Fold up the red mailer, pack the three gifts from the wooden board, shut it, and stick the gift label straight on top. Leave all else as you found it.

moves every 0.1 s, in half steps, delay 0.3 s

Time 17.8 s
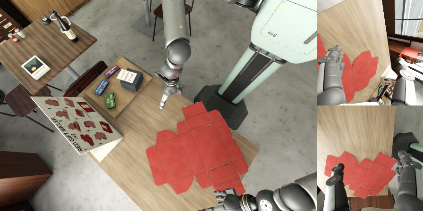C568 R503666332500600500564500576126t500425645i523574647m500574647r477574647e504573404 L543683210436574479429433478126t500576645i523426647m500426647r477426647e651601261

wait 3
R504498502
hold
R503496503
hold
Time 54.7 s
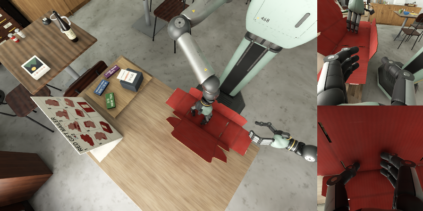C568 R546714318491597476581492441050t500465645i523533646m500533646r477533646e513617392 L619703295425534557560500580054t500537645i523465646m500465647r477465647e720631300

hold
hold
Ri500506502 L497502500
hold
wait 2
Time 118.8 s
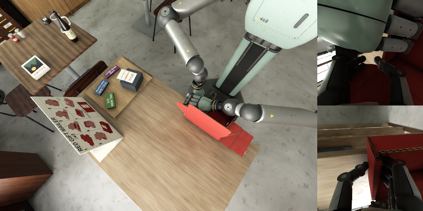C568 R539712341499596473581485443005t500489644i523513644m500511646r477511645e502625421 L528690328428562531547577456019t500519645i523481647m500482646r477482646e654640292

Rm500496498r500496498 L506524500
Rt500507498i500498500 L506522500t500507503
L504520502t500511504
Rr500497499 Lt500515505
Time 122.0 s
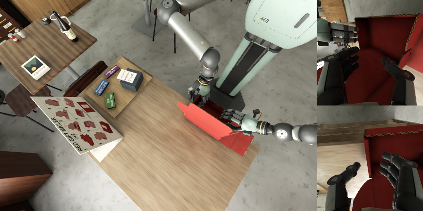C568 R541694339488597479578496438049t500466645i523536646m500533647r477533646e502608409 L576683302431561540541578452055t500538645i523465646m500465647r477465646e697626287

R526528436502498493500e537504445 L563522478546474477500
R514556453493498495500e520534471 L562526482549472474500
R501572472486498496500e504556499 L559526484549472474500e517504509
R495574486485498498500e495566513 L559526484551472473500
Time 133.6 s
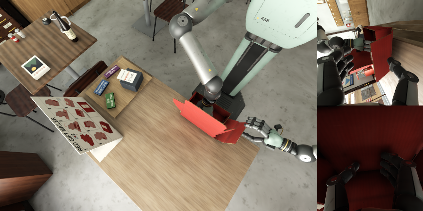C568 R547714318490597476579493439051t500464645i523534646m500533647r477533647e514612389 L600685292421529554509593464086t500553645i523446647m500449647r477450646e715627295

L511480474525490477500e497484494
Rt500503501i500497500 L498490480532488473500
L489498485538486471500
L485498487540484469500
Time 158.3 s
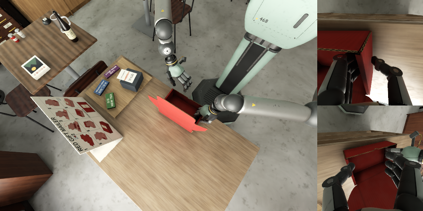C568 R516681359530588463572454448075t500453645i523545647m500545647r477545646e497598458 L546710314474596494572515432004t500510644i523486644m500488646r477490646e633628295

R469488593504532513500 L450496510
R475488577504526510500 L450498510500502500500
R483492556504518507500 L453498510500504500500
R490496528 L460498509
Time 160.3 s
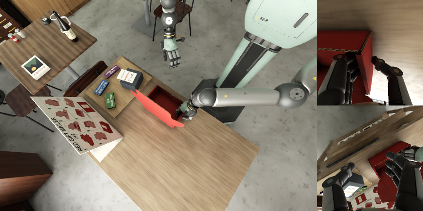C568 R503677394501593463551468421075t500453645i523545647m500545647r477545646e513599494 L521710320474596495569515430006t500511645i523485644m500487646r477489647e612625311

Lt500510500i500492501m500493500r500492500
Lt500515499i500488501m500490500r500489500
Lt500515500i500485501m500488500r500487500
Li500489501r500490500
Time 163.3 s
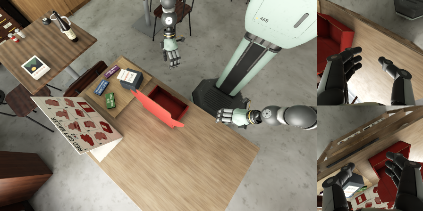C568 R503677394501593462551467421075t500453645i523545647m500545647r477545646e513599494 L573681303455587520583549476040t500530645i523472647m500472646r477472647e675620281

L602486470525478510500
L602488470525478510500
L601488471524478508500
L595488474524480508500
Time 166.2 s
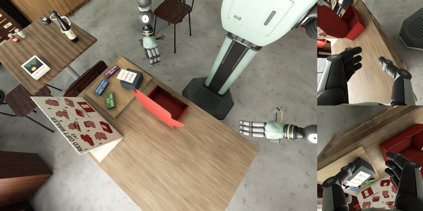C568 R472677400501593463551468420075t500453645i523545647m500545647r477545646e485599499 L589675294432567531574561529040t500530645i523472647m500472646r477472647e705603308

B524457500
B520465500
B515474499
B509484499
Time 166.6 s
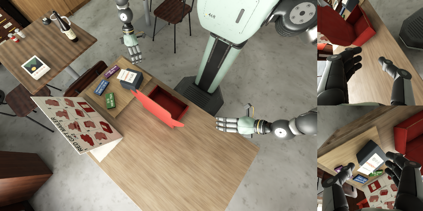C568 R445678406501593462551467420075t500453645i523545647m500545647r477545646e459599504 L563675300433567531574561529040t500530645i523472647m500472646r477472647e679603313

hold
hold
hold
hold
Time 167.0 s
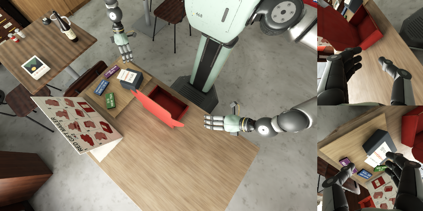C568 R434678408501593462551467420075t500453645i523545647m500545647r477545646e446599507 L551675302433567531574561529040t500530645i523472647m500472646r477472647e665602315

hold
hold
hold
hold
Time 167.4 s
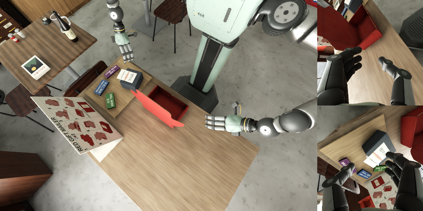C568 R435677408500593463551468420075t500453645i523545647m500545647r477545646e446599507 L553675301432567532574561529040t500530645i523472647m500472646r477472647e665602315

hold
hold
R473504500501494504500t500502500i500498500m500498500r500498500
R439510498504488510500t500503500i500499500m500499500
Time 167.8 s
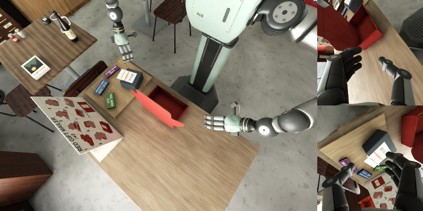C568 R435677408500593463551468420075t500453645i523545647m500545647r477545646e446599507 L552675301433567531574561529040t500530645i523472647m500472646r477472647e665603315

R414514497506484516500t500511500i500495500m500494500r500494500
R400518496506482519500t500503500i500498500m500497500r500498500
R400524496509480519500t500507500i500496500m500496500r500496500
R411530497512482516500t500498500i500499500m500501500r500501500
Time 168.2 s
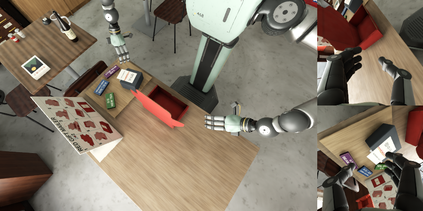C568 R426679408498593464557472423072t500454645i523544647m500544647r477544646e444599505 L552675301433567531574561529040t500530645i523472647m500472646r477472647e665603315

R435536497517488509500m500501500
R463536498517492504500m500501500r500501500
R486522499
R499504501503500500500
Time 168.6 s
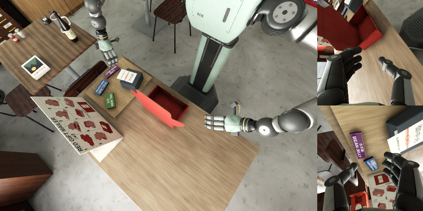C568 R405685407492595471570485431064t500459645i523541647m500541647r477541646e438599496 L552675301433567531574561529040t500530645i523472647m500472646r477472647e665603315

hold
hold
R498522504511500498500t500499500i500501500r500501500
R495550507523500493500e475502434
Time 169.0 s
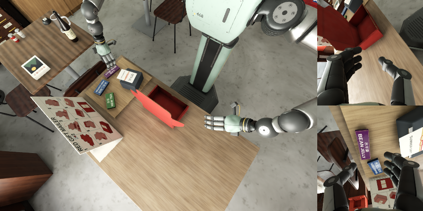C568 R402690407493597477572489432067t500457645i523541647m500542647r477542646e435599489 L552675301433567531574561529040t500530645i523472647m500472646r477472647e665602315

R497570506529500490500e472504412
R497578506527500491500
R498568507517500495500
R501546507509500498500
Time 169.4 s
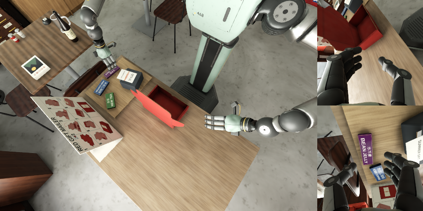C568 R401697408496599488572494431067t500457645i523542647m500542647r477542646e432599482 L552675301433567531574561529040t500530645i523472647m500472646r477472647e665602315

R501522504
R501506501
hold
hold
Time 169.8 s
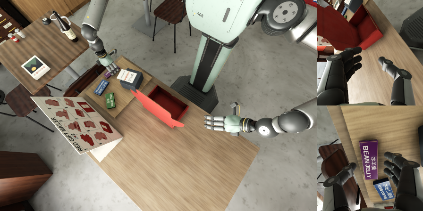C568 R401710409501600500572500430067t500457645i523542647m500542647r477542646e429603469 L552675301433567531574561529040t500530645i523472647m500472646r477472647e665602315

hold
hold
R501500501
R501504501
R501506501
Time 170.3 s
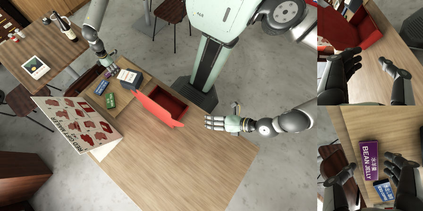C568 R401711409500600500572500430067t500457645i523542647m500542647r477542646e429604468 L552675301433567532574561529040t500530645i523472647m500472646r477472647e665602315

R503508500
R503508500
R501508501
R501508501
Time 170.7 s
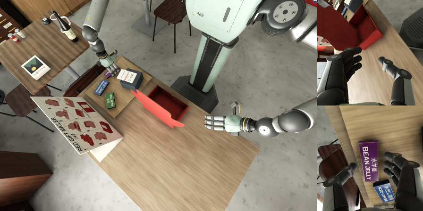C568 R401712409500600500572500430067t500457645i523542647m500542647r477542646e429604468 L552675301433567531574561529040t500530645i523472647m500472646r477472647e665602315

R501510501
R501498501m500501500
hold
hold
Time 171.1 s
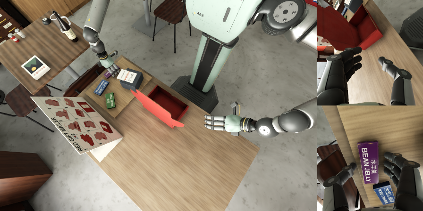C568 R401713409501600500572499430067t500457645i523542646m500541646r477542646e429605467 L552675301433567531574561529040t500530645i523472647m500472646r477472647e665602315

hold
hold
hold
R499498501t500504500i500496500m500496500r500496500
Rt500507500i500493500m500493500r500493500
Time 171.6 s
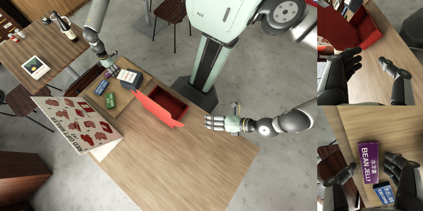C568 R401713409501600500572500430068t500457645i523542647m500542647r477542646e429605467 L552675301433567532574561529040t500530645i523472647m500472646r477472647e665602315

Rt500510500i500490500m500490500r500490500
R500496503t500512500i500489500m500489500r500489500
Rt500512500i500488500m500488500r500488500
R501498501t500512500i500488500m500488500r500488500
Rt500506500i500496500m500496500r500496500
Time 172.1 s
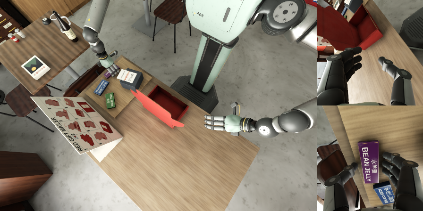C568 R400713409500600500572500430057t500462645i523537647m500536647r477536646e429605467 L552675301433567531574561529040t500530645i523472647m500472646r477472647e665602315

Rt500505498i500499499
R501496501499500501500t500513496i500496498m500495498r500496498
R501472501493500504500t500519493i500491497m500491497r500492497
R503440503487500506500t500518494r500491497
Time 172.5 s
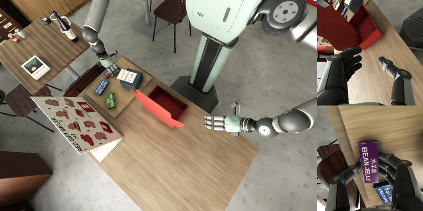C568 R400713409500600500572500430039t500470645i523527647m500527647r477526647e429605467 L552675301433567531574561529040t500530645i523472647m500472646r477472647e665602315

R508414503478500509500t500519494i500489498m500489497r500489498
R514402498470500508500
R530412486469498507500
R551428470471498504500
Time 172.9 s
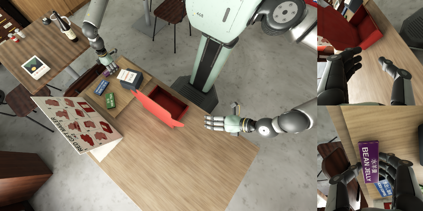C568 R400707409497600495572498430037t500472644i523527646m500527646r477527646e430602474 L552675301433567532574561529040t500530645i523472647m500472646r477472647e665602315

R572454454483496499500
R589478443493494495500
R596494440500494492500e479496457
R599500440505494490500e475496436
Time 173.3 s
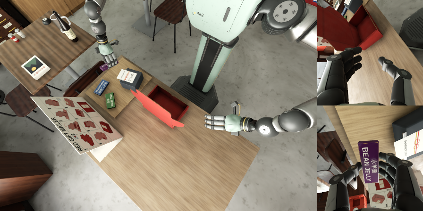C568 R407688405492596473573487433037t500472644i523527647m500527646r477527647e436599492 L552675302433567531574561529040t500530645i523472647m500472646r477472647e665602315

R599500440505494490500e473496425
R602502440505492490500e473496417
R598502441506492492500
R598502438509494492500
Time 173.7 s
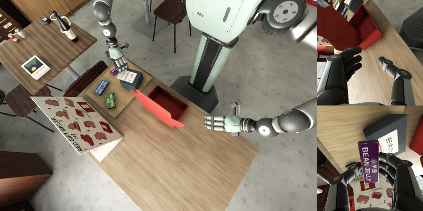C568 R427685392497596471575483436037t500472644i523527647m500527646r477527647e433598484 L552675301433567532574561529040t500530645i523472647m500472646r477472647e665602315

R597504434509496495500
R595504430507496496500
R591504428509498498500e508498366
R590506427511500501500e521494354
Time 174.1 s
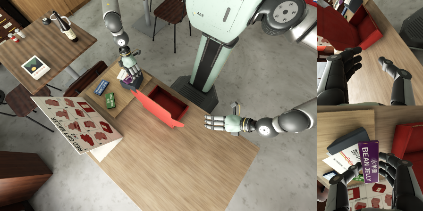C568 R449686378505597476577481439037t500472644i523527647m500527646r477526647e428598464 L552675301433567531574561529040t500530645i523472647m500472646r477472647e665602315

R588506428510500502500e532496360
R588506428510498502500e546490366
R586504428510498502500e563480367
R581504432510500502500e567486380 Le497502497
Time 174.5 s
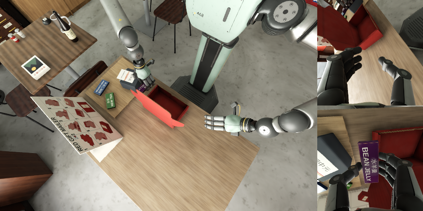C568 R469688361506599484577485439037t500472644i523527647m500527646r477527647e430598434 L552675301433567531574561529040t500530645i523472647m500472646r477472647e665602315

R566502445507500502500e561492410
R553502460504500502500e556482431
R528502480e535482461
R507498496500500500500
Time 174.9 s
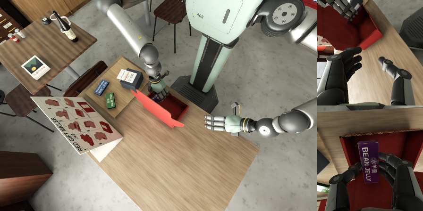C568 R488690344505600492578492438037t500472644i523527647m500527646r477527647e442595406 L553675301433567532574561529040t500530645i523472647m500472646r477472647e665603315

hold
hold
hold
hold
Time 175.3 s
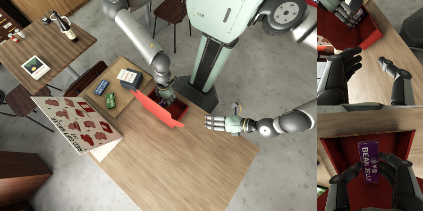C568 R496690338504600495578494438037t500472644i523527647m500527646r477527647e450592396 L553675301432567532574561529040t500530645i523472647m500472646r477472647e665602315

R512516484503500503500
R526538466505498506500
R533564459507498505500
R530580462506500503500
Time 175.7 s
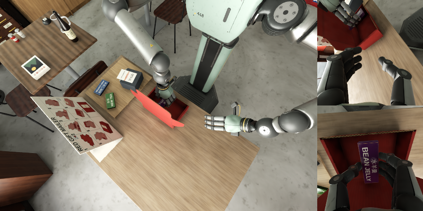C568 R495690338504600495578494438037t500472644i523527647m500527646r477527647e450592396 L552675301433567532574561529040t500530645i523472647m500472646r477472647e665602315

R517584477503500503500
R505572493
R500550503
R500528506499500501500
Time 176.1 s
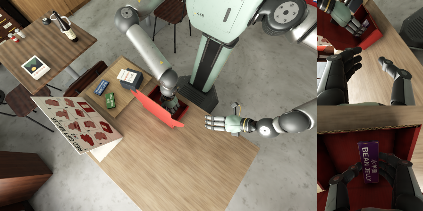C568 R502704330501600500579499438037t500472644i523527647m500527646r477527647e462601385 L553676301433567532574561529040t500530645i523472647m500472646r477472647e665602315

R501512501
hold
R500508503
hold
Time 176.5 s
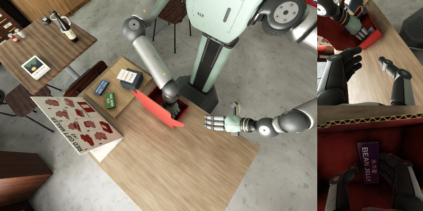C568 R502715329500600500579500438036t500472644i523527646m500526646r477526646e466608383 L552675301433567531574561529040t500530645i523472647m500472646r477472647e665602315

R499498501500500500500
hold
hold
hold
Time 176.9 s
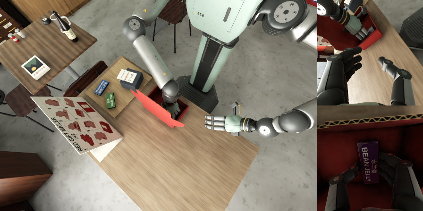C568 R502715329500600500579500438036t500472644i523526646m500526646r477526646e466608383 L553675301433567532574561529040t500530645i523472647m500472646r477472647e665602315

hold
R500498503
hold
hold
hold
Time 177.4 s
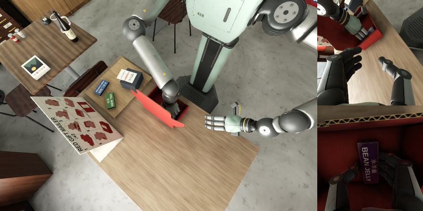C568 R502715328500600500579500438037t500472644i523526646m500526646r477526647e465608383 L552675301433567532574561529040t500530645i523472647m500472646r477472647e665602315

hold
R500498503
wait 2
Rt500516496i500491498m500491498r500491497
Rt500507498i500496499m500496499r500496499
Rt500499500i500501500m500501500r500501500
hold
Ri500501500m500501500r500501500
Rt500499500i500501500m500501500r500501500
Rt500498500i500502500m500502500r500502500
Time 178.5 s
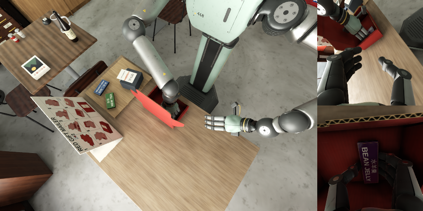C568 R502715329500600500579500438040t500470645i523528647m500528646r477527647e465608383 L552675301433567532574561529040t500530645i523472647m500472646r477472647e665602315

Rt500495500i500505500m500505500r500506500
Rt500495500r500505500
Rt500497500
hold
R500502503
R501504504
R501488504
